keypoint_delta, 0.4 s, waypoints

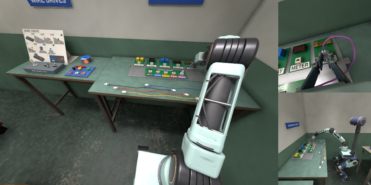R 474 416 731, 10 72 69, 99 -1 -14, 15. Base. Camera 1288, 0 73 69, 100 0 0

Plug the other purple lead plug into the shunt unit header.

R501518503507506491489506493 B500500500
